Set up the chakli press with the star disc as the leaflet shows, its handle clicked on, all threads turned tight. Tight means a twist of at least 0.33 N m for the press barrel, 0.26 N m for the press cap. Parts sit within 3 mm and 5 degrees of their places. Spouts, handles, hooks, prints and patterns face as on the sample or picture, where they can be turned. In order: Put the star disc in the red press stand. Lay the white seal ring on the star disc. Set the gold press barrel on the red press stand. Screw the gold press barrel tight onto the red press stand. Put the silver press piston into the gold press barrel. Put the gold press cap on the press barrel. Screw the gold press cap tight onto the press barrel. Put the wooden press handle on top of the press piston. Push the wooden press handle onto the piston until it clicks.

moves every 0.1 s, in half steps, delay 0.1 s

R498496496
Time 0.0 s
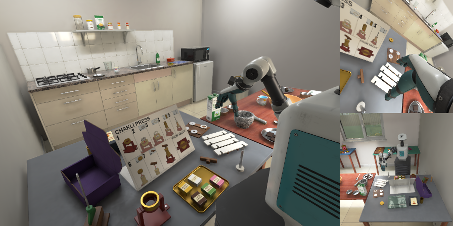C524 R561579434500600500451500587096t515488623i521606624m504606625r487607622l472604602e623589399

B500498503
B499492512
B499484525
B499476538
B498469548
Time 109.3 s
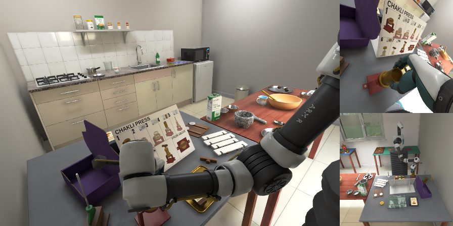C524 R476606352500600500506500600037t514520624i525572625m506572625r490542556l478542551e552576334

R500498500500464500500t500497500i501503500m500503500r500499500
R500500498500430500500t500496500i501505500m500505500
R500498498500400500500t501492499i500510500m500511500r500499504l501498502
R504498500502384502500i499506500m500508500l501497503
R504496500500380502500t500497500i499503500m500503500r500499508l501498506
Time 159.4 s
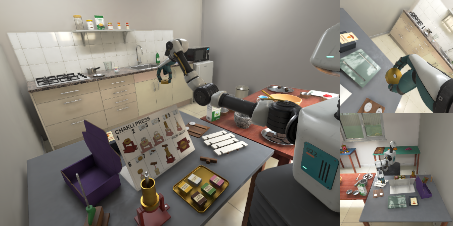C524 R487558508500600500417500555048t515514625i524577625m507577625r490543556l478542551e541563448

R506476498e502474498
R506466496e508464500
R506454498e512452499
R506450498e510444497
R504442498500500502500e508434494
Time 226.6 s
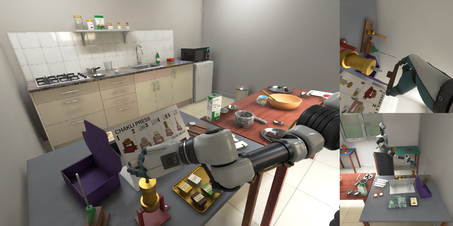C524 R477581350443543570423501436057t516498625i515595627m506545563r490543556l478542551e599556350

R504518502498500504500t499516501
R504524502
R504524500
R504520498
R504514498
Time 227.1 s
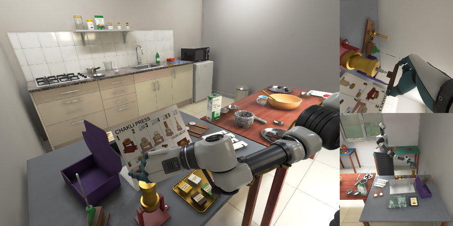C524 R477586350442542570423499436057t515498625i515595627m506545563r490543556l478542551e599557351

hold
hold
R504496500
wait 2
Rt500508501i500493501
Rt500499500i500499500
Rt500498500i500502500
Rt500497500i500502500
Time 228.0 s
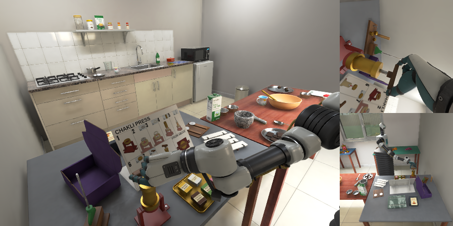C524 R477588350442542570423499436058t515498625i515596626m506545563r490543556l478542551e599557352

Ri500502500
hold
hold
hold
R502486498
R502470498
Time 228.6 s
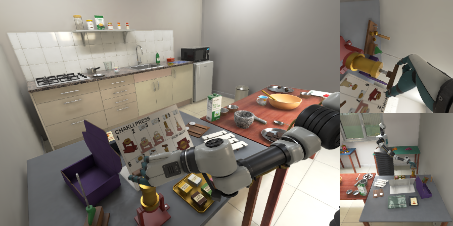C524 R477588350442542570423499436062t515495625i515599626m506545563r490543556l478542551e599557352

R515464509500500502500
R536474530t500498500m500499504r500499502l500499501
R551488547t500497499i500502499m500500506r500498506l500498505
R553494551i500503499m500500506r500499504l500499504
R542504540m500500506r500498504l501499506
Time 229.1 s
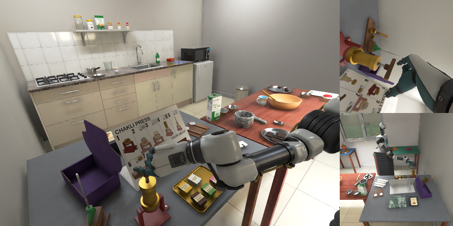C524 R481584354442542570423499436062t515494625i515599626m506544565r490542557l478541551e605563355

R523514521t500499500m500499505r500499505
R506520506t500499500i500501500m500499504l501499504
R498520500r500501503l500500502
R500520500m500500501r500500502
R502522500r500500501l500500501
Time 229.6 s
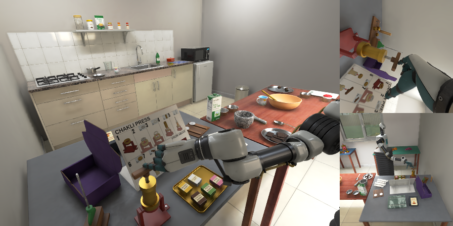C524 R487587361442542570423498436067t515491624i513602625m506543574r490540565l479539559e610567359

R502524502
Ri506500501
Ri507500501
Ri508499501
Ri509499501
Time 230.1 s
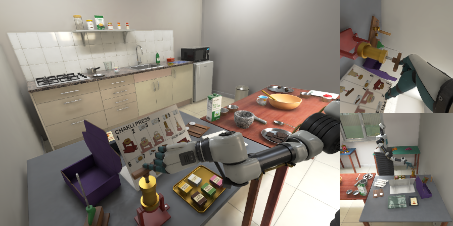C524 R487588361440541569423496436067t515491624i510603624m506543574r490540566l478539560e610568360

Ri510499502
R500512500i510500501
R502504500i511501501
R502494500i511499501
R502484498i510499501
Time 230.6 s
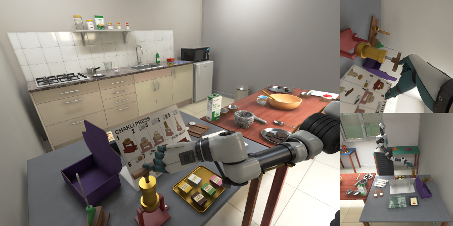C524 R487587361440541569423496436067t515491624i513603624m506543574r490540566l478539560e610568360

R500478492i508498501
R491476480
R478480469i504499501
R463484456i499500500
R459494454i494501500
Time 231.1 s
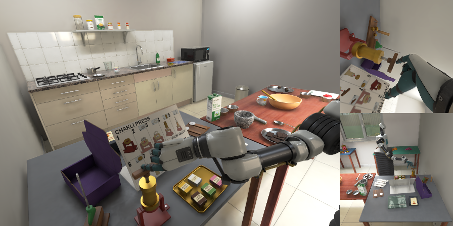C524 R484583358442542570423498436066t515491624i523602625m506543574r490540566l478539560e607565357

R466508460i493501499
R479522475i494501499
R491526488
R500520498
R504510500
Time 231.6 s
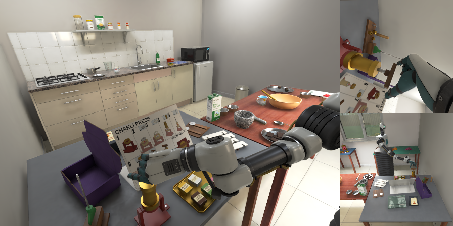C524 R477587350442542570423499437065t515491624i516599626m506543574r490540566l478539560e599557352

hold
Ri501504499
hold
hold
hold
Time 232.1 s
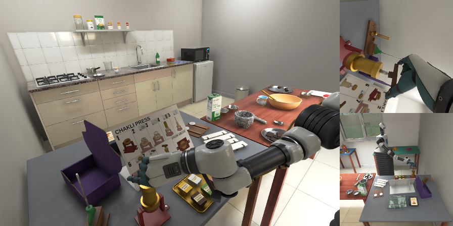C524 R477589350442542570423499436067t515491624i515603625m506543574r490540566l478539560e599557352

Rt500502500i500498500
Rt500506500i500495501
Ri500494501
Rt500505500i500493500
Rt500505500i500494500
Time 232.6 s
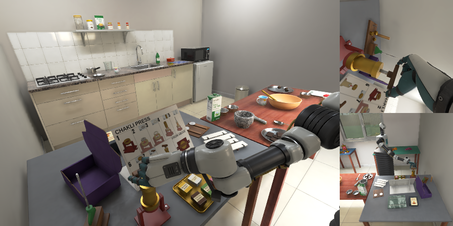C524 R477589350442542570423499436060t515496624i515599625m506543574r490540566l478539560e599557352

Rt500503500i500497500
Rt500508501i500495501l501500499
Rt500516501i500486502m500500497r500500497l501500497
Rt500523501i500478502
R502492498t501522501m500500497r500500497
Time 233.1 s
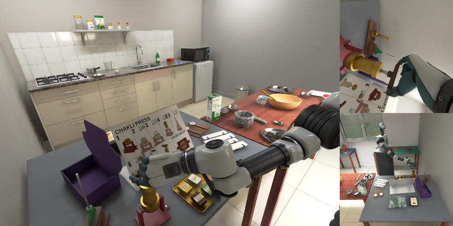C524 R477589350442542570423499436055t515499624i515595625m506543572r490540564l479539558e599557352

R502488498t501523500i501477501m500500497r500500497l501500497
R504484498m500500497
R504482500m500500497r500500497
R504486500m500500497r500501497l500500498
hold
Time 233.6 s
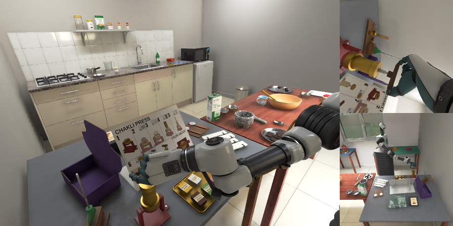C524 R477586350442542570423499436054t515500624i515595626m506544568r490540560l479539555e599557352

Rm500500497r500501497l500501498
hold
hold
R504484498m500501498r499501499l500501499
R504474498
R504470498
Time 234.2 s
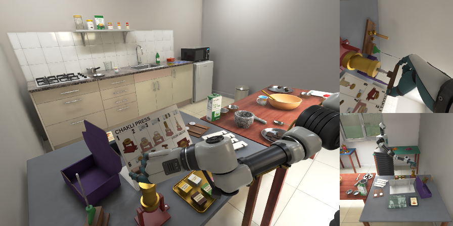C524 R477585350442542570423499436055t515500624i515595626m506544564r490541557l479541552e599557352

R504472500m500501499r500502499l500501499
R502480500
R502488500
hold
hold
R504508500
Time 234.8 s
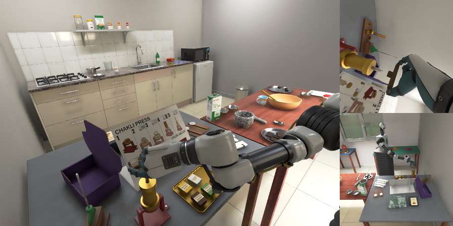C524 R477581350442542570423499436055t515500624i515595626m506545563r490543556l478542551e599557351

R504520500
R504526500
R502522500
R502518498
R502514500
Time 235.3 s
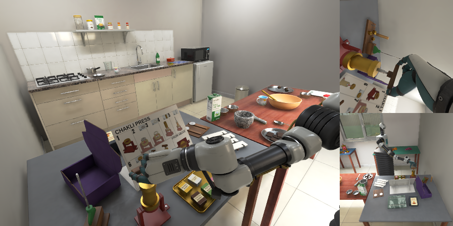C524 R477586350442542570423499436055t515500624i515595626m506545563r490543556l478542551e599557352

R504506498
hold
hold
hold
Rt500517500i501483501
Rt500506501i500494501
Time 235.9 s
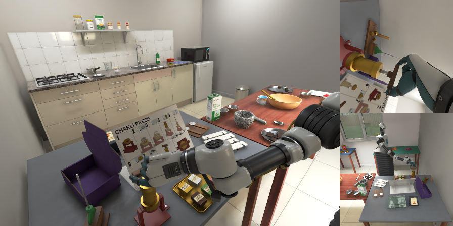C524 R477588350442542570423499436055t515500624i515595626m506545563r490543556l478542551e599557352

Rt500499500i500501500
Rt500497500i500504500
Rt500496500i500505500
Rt500493500i500507499m500499505r500498504l500498504
Ri500503499m500498507r500499503l500499503
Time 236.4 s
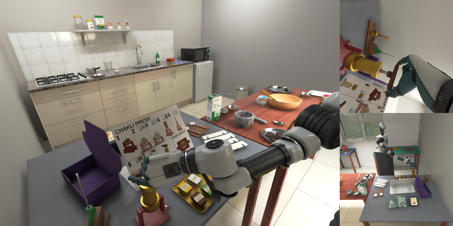C524 R477588350442542570423499436063t515495624i515600625m506545563r490543556l478542551e599557352

Rt500497500m500499508r500498507l501498506
R502494500m500499507r500500504
R502482500i500503499m500500505r500500504l500500503
R506470502r500500502l500500502
R519466513r500500502l500500502
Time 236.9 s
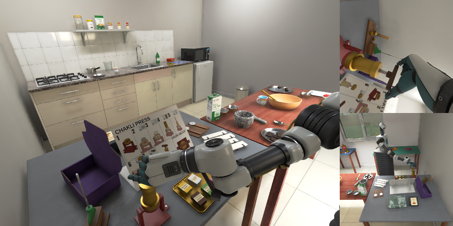C524 R477587350442542570423499436065t515491624i515599626m506543573r490541563l478540557e599557352

R532474526l501499502
R544484542r500500502
R551492547r500499501
R540502538r500499501
R523508523
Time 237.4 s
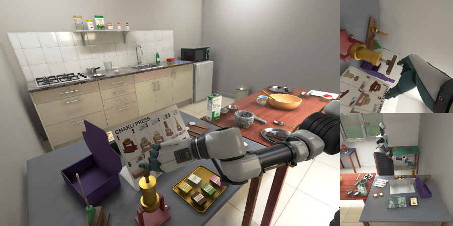C524 R485583358442542569423498436066t515491624i515599626m506544574r490541566l479539559e607565357

R509514510
R504518502
R502518500
R502518500
R502522502i502504499
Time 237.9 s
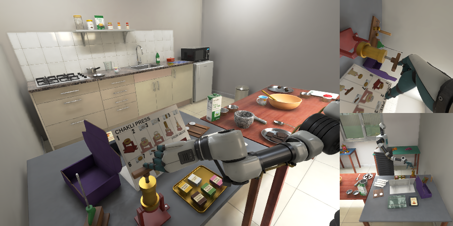C524 R487587361441541570423498436066t515491624i513600625m506544574r490540566l479539559e610567359

R502524502i504504499
Ri506504500
Ri507504500
Ri508503500
Ri509502501
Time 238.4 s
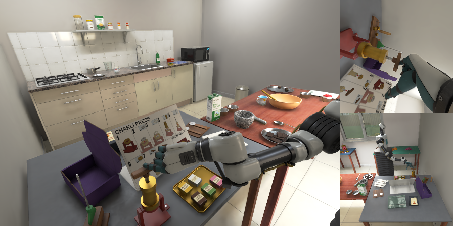C524 R487588361441541569423496436067t515491624i510603624m506544574r490540566l479539559e610568360

Ri510501501
Ri511501501
hold
R500512498i512500501
R500504498i512500501
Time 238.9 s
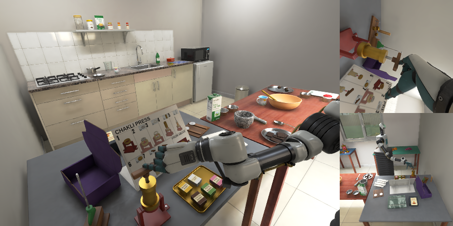C524 R487588361440541569423495436068t515491624i512604624m506544574r490540566l479539559e610568360

R502492496i512499501
R502484496
R497478490
R489478481i507499501
R476480465
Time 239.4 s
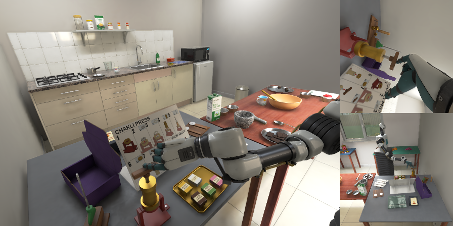C524 R486584360442542570423497437067t515491624i522602625m506544574r490540566l479539559e609567359

R461486454i501500500
R457498452i492500500
R466512464i490500499
R483522477i493501499
R495524490i496500500
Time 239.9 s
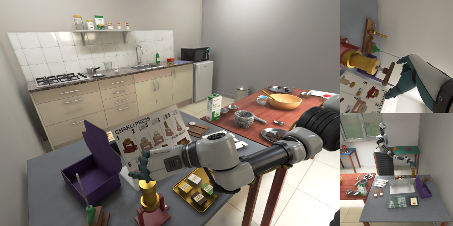C524 R477585351442542570423499437067t515491624i517602625m506544574r490540566l479539559e600558352

R502518498
Ri499500500
hold
R502498498
hold
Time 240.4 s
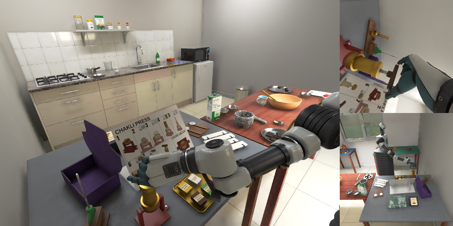C524 R477588350442542570423499436067t515491624i515602625m506544574r490540566l479539559e599557352

hold
R504494500t500506501i500493501
hold
Rt500505500i500493500
Rt500503500i500496500
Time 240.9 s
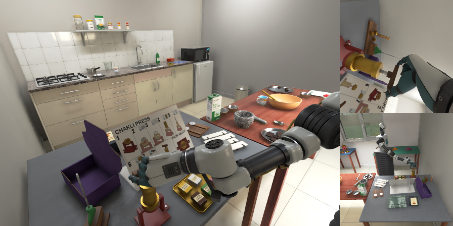C524 R477588350442542570423499436059t515496625i515596626m506544574r490540566l479539559e599557352

hold
Rt500511502i500489502m500500498r500500498l500500498
Rt500519502i500481502m500500497r500500497
Rt500521502i501480502m500500497l501500497
Rt500521501i501479501m500500497r500500497
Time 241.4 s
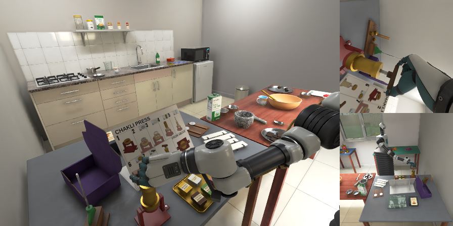C524 R477589350442542570423499436056t515498625i515594626m506544572r490540564l479539558e599557352

R504490500m500500497r500500497l501501497
R504486500m500500497
R504482498t501520501m500500497r500500497l500500498
R502484498m500500497l500500498
R502488498m500500497r500501497l500500498
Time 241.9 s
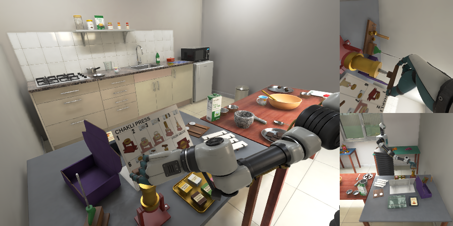C524 R477587350442542570423499436056t515498625i515594626m506544567r490540560l479540554e599557352

hold
R504494500m500501497l500501498
Rr499501498
hold
hold
R504468498500496500500r500502499l500501499
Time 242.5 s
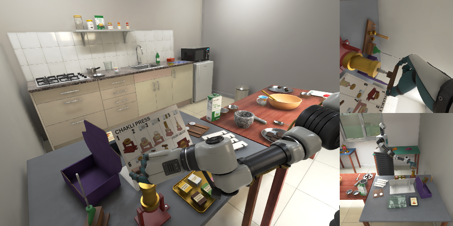C524 R477586350442542570423499436056t515498625i515594626m506545563r490542556l478541551e599557352

R504444498500492500500
R504454498500490500500
R504488500500492500500
R504518502
R502528500
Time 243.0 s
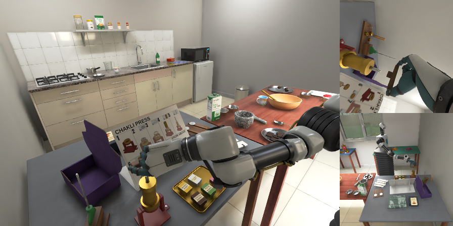C524 R477580350438542566426499432056t515498625i515594626m506545563r490543556l478542550e601559352

R504522498
hold
hold
hold
R502496500
R502498500
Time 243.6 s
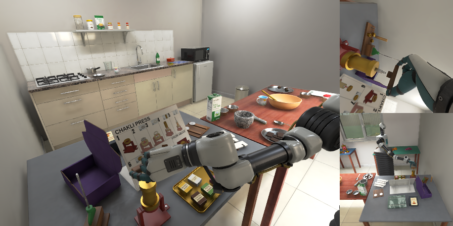C524 R477584350438542566427499432056t515498625i515594626m506545563r490543556l478542550e601559353

R502502500
R502510500
R502516500
R502514500
R504508500
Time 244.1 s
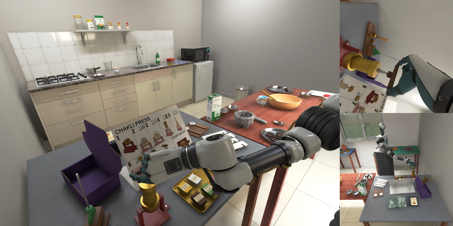C524 R477587350438542566427499432056t515498625i515594626m506545563r490543556l478542550e600558353

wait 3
Rt500516501i501485501
Rt500505501i500495501
Rt500499500i500501500
Rt500497500i500503500
Rt500496500i500504500
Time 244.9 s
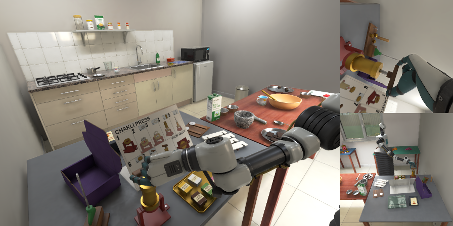C524 R477588350438542566427499432058t515497625i515595626m506545563r490543556l478542550e600558353

hold
Rt500499500i500502500m500500501r500499501l500500501
Rt500499500i500502500m500499505r500498504l501497503
R502494498i500503499m500498507l500499504
R502482498m500498508r500498506l501498506
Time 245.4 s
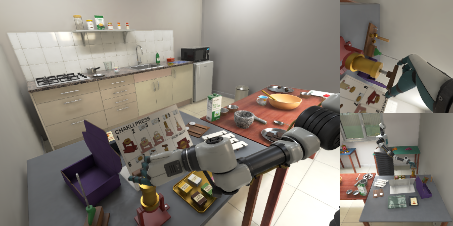C524 R477588350438542566427499432064t515493625i515599626m506544564r490542557l478541551e600558353

R504470502t500499500m500500506r500500504
R517468513m500501504r500500503l501499504
R530476526t500499500r500500502
R542484540r500500502l500500502
R545490545m500500501r500500502
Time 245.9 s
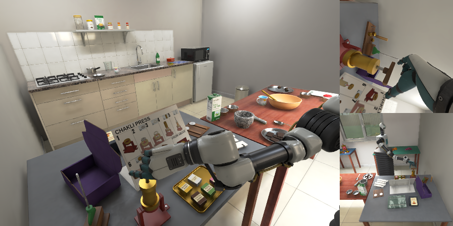C524 R479584353438542566427499432066t515491624i515602625m506544573r490541563l479539558e603561354

R538496538502500500500r500500502
R526498527
R513496511r500499501
hold
hold
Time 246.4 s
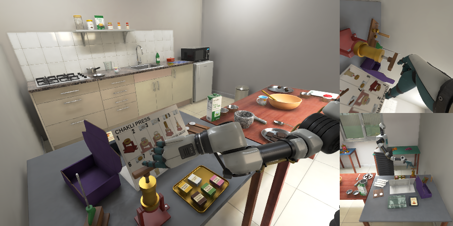C524 R486583361438542566427499432067t515491624i515602625m506544574r490541566l478539559e610568361

hold
R504502500
R502510502
R502516502
R500516502
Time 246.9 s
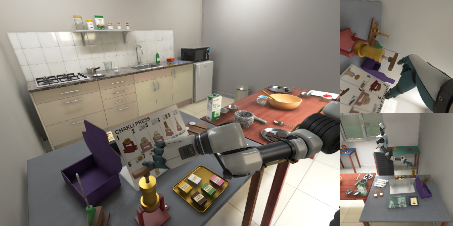C524 R486584361438542566427499432067t515491624i515602625m506544574r490540566l478539559e610568361

R502516500
R502518500
R502520500
R502522502
R502520502i506500501
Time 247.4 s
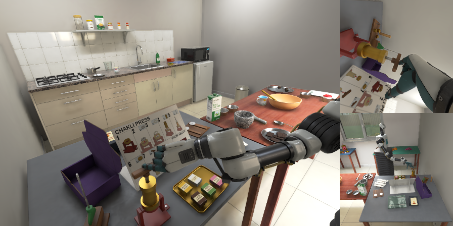C524 R486588361437541566427498432067t515491624i511603624m506544574r490540566l478539559e610568361

Ri507499501
Ri508498502
Ri509498502
Ri510497502
R500518500
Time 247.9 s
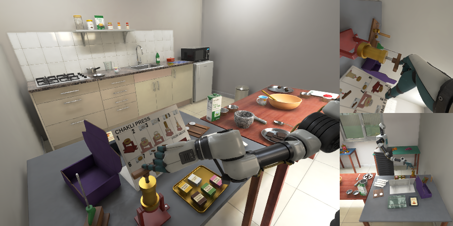C524 R486588361436541565427496432068t515491624i510604624m506544574r490540566l478539559e610568362

R500522500i511497502
R502526500i511497502
Ri512497502
Ri513496502
hold
